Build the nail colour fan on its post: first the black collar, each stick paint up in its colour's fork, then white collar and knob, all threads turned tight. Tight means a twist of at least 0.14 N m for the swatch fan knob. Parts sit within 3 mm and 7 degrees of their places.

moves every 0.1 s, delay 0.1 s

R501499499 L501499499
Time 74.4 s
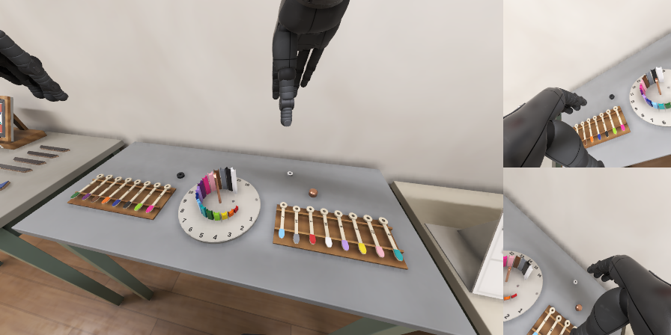C540 R514525320500600500503500600096t515488623i521606624m504606625r487607622l472604602e587502276 L427520302500600500497500400096t515512623i521394624m504394625r487393622l472396602e380510227 E502532

Lm500502500
Li498500500m500519499r500511501l500502501
Li496500500m500544485r500542494l502524507
Li495500500m501556462r502564467l506554496
Lm502542456r503552448l507562468
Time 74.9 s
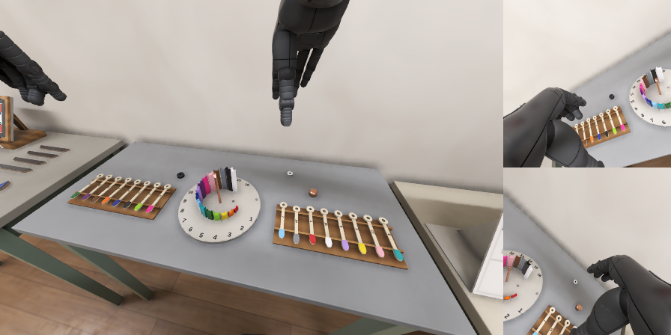C540 R514525320500600500503500600096t515488623i521606624m504606625r487607622l472604602e587501276 L427520302500600500497500400086t515512623i518395624m504426618r487421620l473410608e380510227 E502532

Li498500500m502519468r502525456l504539454
Ll502512462
Lm501501493
Lm500500495r500500495l501500494
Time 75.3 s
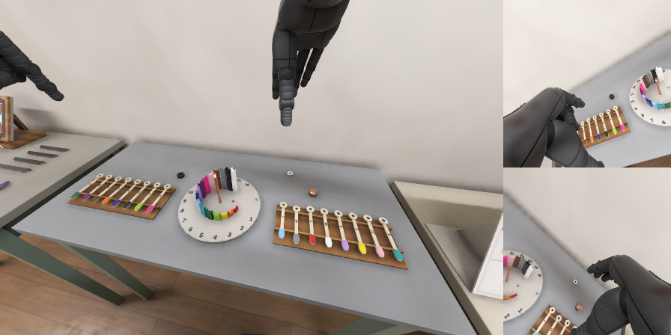C540 R514525320500600500503500600096t515488623i521606624m504606625r487607622l472604602e587501276 L427520302500600500497500400071t515512623i516395624m506457579r490461571l478461563e380510227 E502532

Rm500498500 Lr500500498l500500498
Ri498500500m500481499r500489501l500498501 Lr500500498
Ri496500500m500456485r500458494l502476507 Lr500500498
Ri495500500m502444462r502436467l506446496
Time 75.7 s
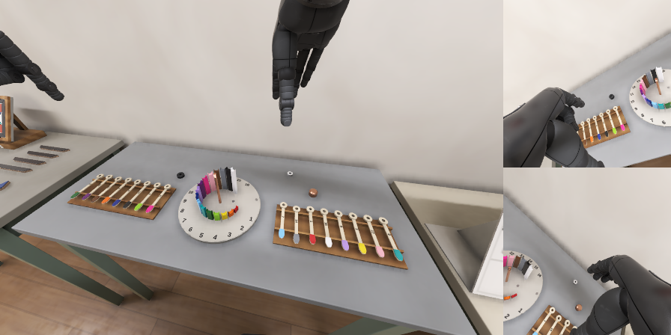C540 R514525320500600500503500600096t515488623i520606624m504595625r487600622l472603603e587501276 L427520302500600500497500400072t515512623i516395624m506456574r490461568l478461560e380510227 E502532

Rm502458456r503448447l507438468
Ri498500500m502481468r502475456l504461454 Lr500499499
Rl502488462
Rm500498493
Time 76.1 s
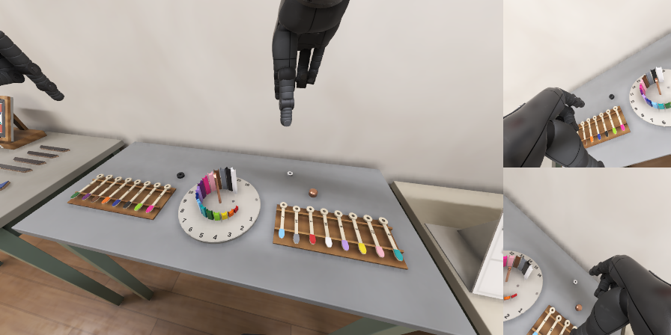C540 R514525320500600500503500600071t515488623i516604624m506544580r490539572l478538570e587501276 L427520302500600500497500400072t515512623i516395624m506456574r490460566l478461560e380510227 E502532

Ri499499500m500500495r500501495l501500494
Rt500506501i499494501l500500498 L501498500t500494501i499505501
R501498500t500511501i500489501 L501497500t500489501i499511501
Rt500512501i500486501 Lt500489501i500512501
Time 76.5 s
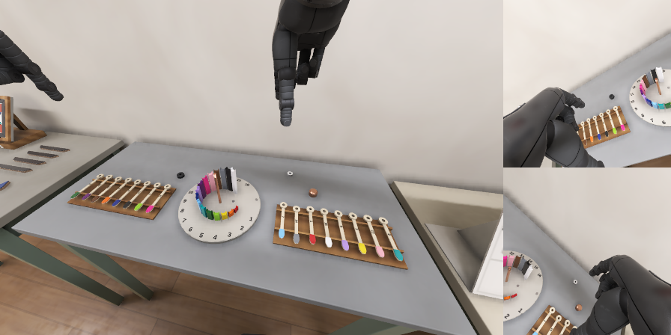C540 R514525320500600500503500600066t515491624i515601625m506544574r490540567l479539560e587501276 L427520302500600500497500400067t515509624i515398625m506456574r490460566l478461560e380510227 E502532

Rt500513500i500487500 L502498499t500487500i500513500
Rt500513500i500487500 Lt500487500i500513500
Rt500513500i500488500 Lt500487500i500513500
Rt500513500i500489500 Lt500486500i500513500
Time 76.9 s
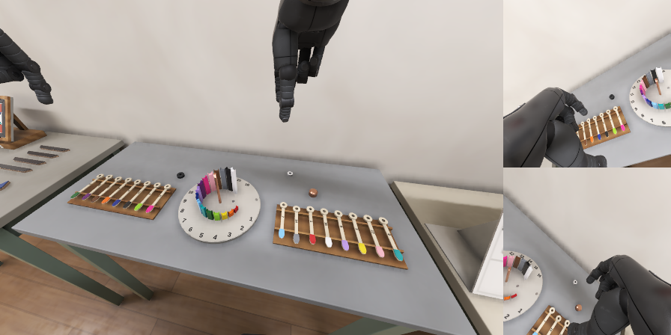C540 R514525320500600500503500600041t515507624i515584625m506544574r490540567l478539560e587501276 L427519302500600500497500400042t515493624i515415625m506456574r490460566l478461560e380510227 E502532

Rt500506500i500495500r500500499 Lt500488500i500512500
R502499499t501518497i502483497m500500497r500500497l501500498 Lt500490500i500512500
R502498499t500501500i500498500m501500500r500500499l501500500 L502498499t500492500i500511500
Rt500499500i500499500m500500501 Lt500491500i500505500
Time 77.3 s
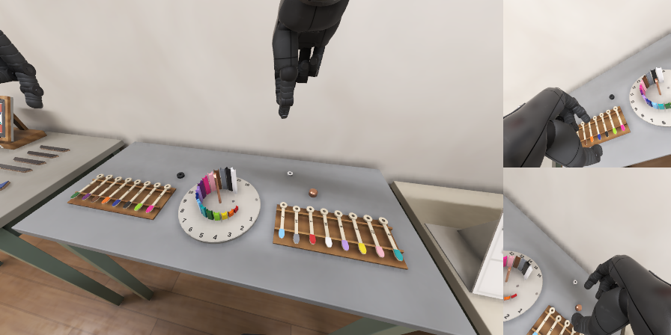C540 R514525320500600500503500600019t516522623i516570624m506544573r490540565l479539559e587501276 L427519302500600500497500400021t515479624i515430625m506457574r490460566l478461560e380510227 E502532

R502498499t500495501i499506501r500500501l500500501 Lt500492500i500505500
Lt500496499i500506499l501500499
Rt500501500 Lt501485495i503519494m500500497r500500498l501500498
Lt500498499i500503499m500499500r501500500l501500500
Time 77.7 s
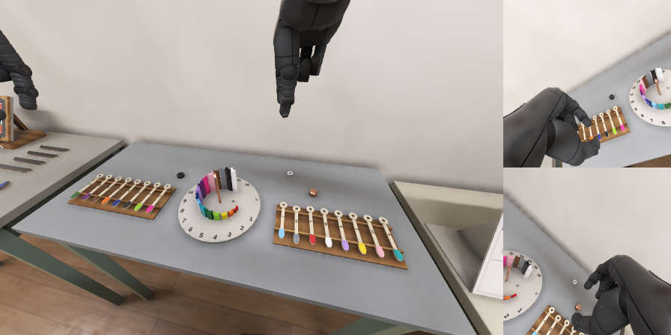C540 R515525320500600500503500600025t515518624i515574625m506544574r490540566l479539560e587501275 L427519302500600500497500400009t515471624i515437625m506457574r490460566l479461559e380509227 E502532

L501498499t501490498i501507498m500500498r500500498l500500499
R501494498501500500500e500499503 L501493498t499506502i498492503m500500502r500500501l500500501e502492495
R501485497e499495505 L501485497501500500500t500497500i500502500m500501499r500500499l500500499e503482490
R501476497e497488504 L502476497t499507502i498492502m500500502r500500501l500500501e505471487
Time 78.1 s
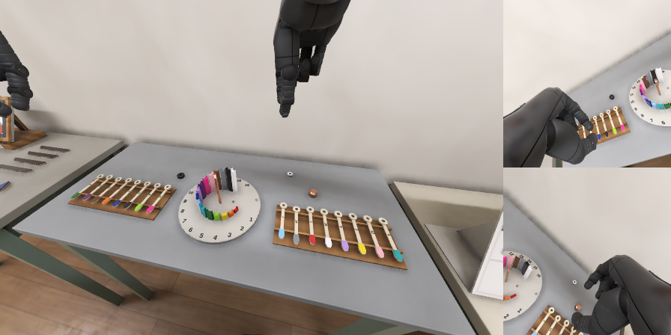C540 R515524320500600501503499600024t515519624i515574625m506544574r490540566l479539560e587502276 L427519302500600500497500400001t515465623i516443624m506456573r490460565l479461559e381510227 E502532

R501471497e496484503 L502470497i499494501m500500501r500500501e506467488
R501471498e495482501 L501470498e506466491
R501473500e496481500 L501472500e505468492
R502477501e498482499 L500477501e503471494
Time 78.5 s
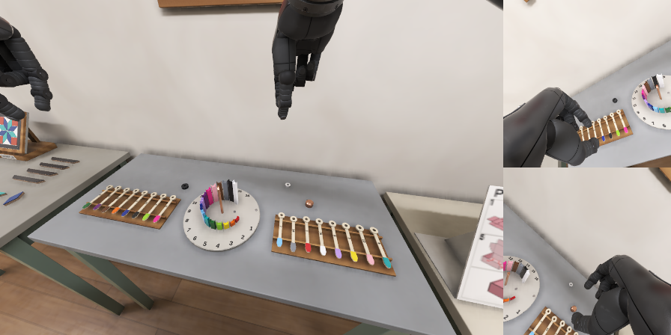C537 R515524325500600501503499600024t515519624i515574625m506544574r490540566l479539560e586507283 L427519307500600501497501400008t515470624i515437625m506456574r490460566l479461559e383508228 E502532

R501478501e498482499 L501477501e503472495
R502479501e498482500 L502479501e502473496
R502478501e498482500 L502478501e503472496
R502479502e498482501 L502479502e502473497
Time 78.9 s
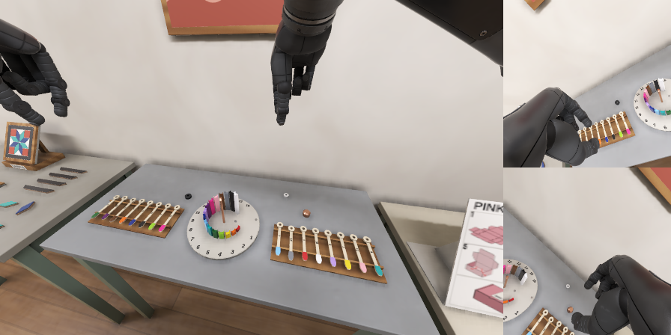C535 R515526330500600501503499600024t515519624i515574625m506544574r490540566l479539560e585510287 L427520312500600501497501400009t515470624i515436625m506456574r490460566l479461559e385507230 E502532

R501484502e499484502 L501483502e500475497
Re500492503 L501491502499500500500e499484499
R501498501
hold
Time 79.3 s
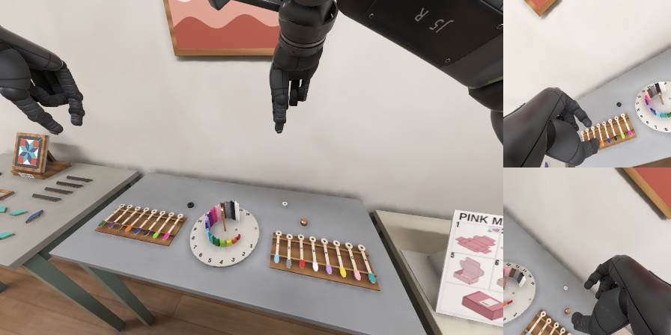C534 R515529334500600501503499600024t515519624i515574625m506544574r490540566l479539560e585513291 L427524316500600500497500400009t515470624i515436625m506456574r490460566l479461559e385506232 E502531

hold
hold
hold
B500502499
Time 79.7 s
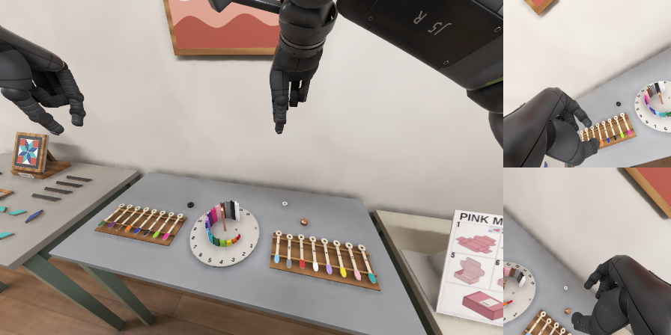C534 R515529334500600501503499600024t515519624i515574625m506544574r490540566l479539560e585513291 L427523316501600500497500400009t515470624i515436625m506456574r490460566l479461559e385506232 E502532

B501509495
B502520489
R497499501499500500500 B504532483
B506543478
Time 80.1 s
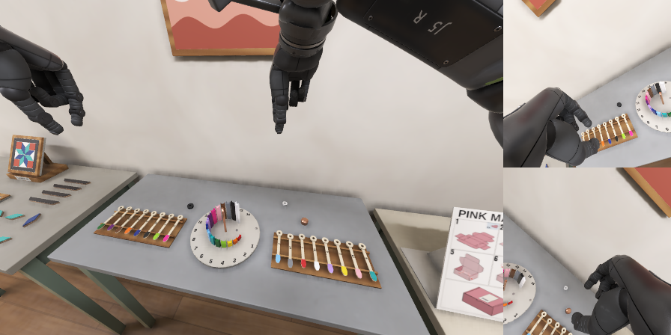C534 R515529334500600501503499600024t515519624i515574625m506544574r490540566l479539560e584513292 L427523316500600500497500400009t515470624i515436625m506456574r490460566l479461559e385506232 E502532

B507550475
B507554472
B508555471
B508554472
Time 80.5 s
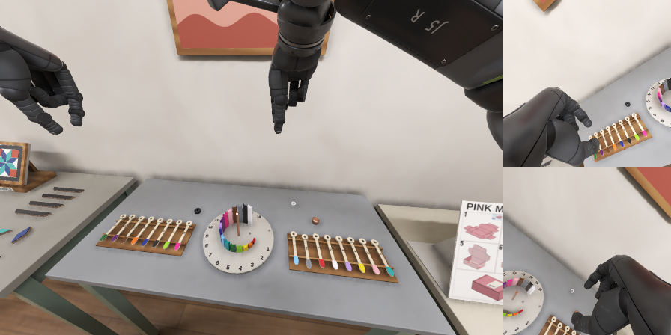C534 R515529334500600500503500600024t515519624i515574625m506544574r490540566l479539560e587513292 L427523316501600500497500400009t515470624i515436625m506456574r490460566l479461559e389506231 E502532

B507548475
B505541478
B504531483
B502520490
